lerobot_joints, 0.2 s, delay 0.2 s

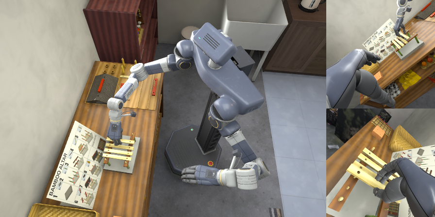R joints 20 66 -70 69 74 -62 -20, 581 2 165, -1 3 -100, 50 86 2, 15, tips 15 32 124, 24 62 125, 7 62 126, -10 43 56, -22 41 51. L joints 100 70 -38 101 113 -104 -31, 313 409 395, 19 -15 -97, -77 60 -24, 96, tips 15 12 123, 21 -106 124, 4 -106 125, -13 -107 122, -28 -104 102. Torso joints 623. Base. Camera 550 594 1374, -20 -49 -85, -92 38 0
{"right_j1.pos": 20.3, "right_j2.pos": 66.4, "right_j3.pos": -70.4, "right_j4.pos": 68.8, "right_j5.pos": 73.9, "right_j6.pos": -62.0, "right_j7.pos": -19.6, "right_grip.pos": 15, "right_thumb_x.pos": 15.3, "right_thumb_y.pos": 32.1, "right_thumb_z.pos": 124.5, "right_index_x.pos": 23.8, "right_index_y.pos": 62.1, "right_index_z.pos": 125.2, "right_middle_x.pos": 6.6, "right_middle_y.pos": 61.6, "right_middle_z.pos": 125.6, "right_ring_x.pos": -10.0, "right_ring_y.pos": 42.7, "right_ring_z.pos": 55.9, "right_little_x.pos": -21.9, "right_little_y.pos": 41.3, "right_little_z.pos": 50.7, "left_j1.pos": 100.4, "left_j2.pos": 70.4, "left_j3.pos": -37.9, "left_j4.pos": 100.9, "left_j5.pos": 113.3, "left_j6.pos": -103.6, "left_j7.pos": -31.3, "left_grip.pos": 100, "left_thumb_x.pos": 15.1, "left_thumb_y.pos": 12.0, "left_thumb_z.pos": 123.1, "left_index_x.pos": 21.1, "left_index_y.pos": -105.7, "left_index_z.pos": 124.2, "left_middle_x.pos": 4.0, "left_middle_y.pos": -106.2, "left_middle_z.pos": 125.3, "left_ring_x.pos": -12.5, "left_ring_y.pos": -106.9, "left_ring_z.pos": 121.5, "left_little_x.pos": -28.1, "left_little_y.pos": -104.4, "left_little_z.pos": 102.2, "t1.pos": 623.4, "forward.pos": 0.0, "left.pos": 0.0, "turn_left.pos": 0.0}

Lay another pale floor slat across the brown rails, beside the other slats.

{"right_j1.pos": 20.4, "right_j2.pos": 65.6, "right_j3.pos": -71.7, "right_j4.pos": 69.4, "right_j5.pos": 71.2, "right_j6.pos": -61.0, "right_j7.pos": -18.4, "right_grip.pos": 0, "right_thumb_x.pos": 17.0, "right_thumb_y.pos": 50.9, "right_thumb_z.pos": 117.9, "right_index_x.pos": 22.7, "right_index_y.pos": 54.0, "right_index_z.pos": 122.7, "right_middle_x.pos": 5.8, "right_middle_y.pos": 50.7, "right_middle_z.pos": 120.7, "right_ring_x.pos": -10.1, "right_ring_y.pos": 42.9, "right_ring_z.pos": 55.8, "right_little_x.pos": -21.1, "right_little_y.pos": 40.5, "right_little_z.pos": 51.2, "left_j1.pos": 100.3, "left_j2.pos": 70.4, "left_j3.pos": -37.9, "left_j4.pos": 100.9, "left_j5.pos": 113.3, "left_j6.pos": -103.6, "left_j7.pos": -31.3, "left_grip.pos": 100, "left_thumb_x.pos": 15.1, "left_thumb_y.pos": 12.0, "left_thumb_z.pos": 123.1, "left_index_x.pos": 21.1, "left_index_y.pos": -105.7, "left_index_z.pos": 124.2, "left_middle_x.pos": 4.0, "left_middle_y.pos": -106.2, "left_middle_z.pos": 125.3, "left_ring_x.pos": -12.5, "left_ring_y.pos": -106.9, "left_ring_z.pos": 121.5, "left_little_x.pos": -28.1, "left_little_y.pos": -104.4, "left_little_z.pos": 102.2, "t1.pos": 623.4, "forward.pos": 0.0, "left.pos": 0.0, "turn_left.pos": 0.0}
